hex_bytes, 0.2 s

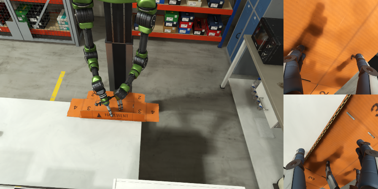R -215 1470 1031, 3 100 -3, -64 4 77, 126, tips 0 -79 145, 12 74 146, -12 74 146. L -131 1531 1155, -4 100 8, -41 -9 91, 126, tips 0 75 145, 12 -74 146, -12 -74 146. Base. Camera 2354, 4 77 63, 100 -5 0

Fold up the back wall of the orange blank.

7F67C585A8787FE8480008008107FE800800800800800800800800800800800800000800800800800800800800800800800800800
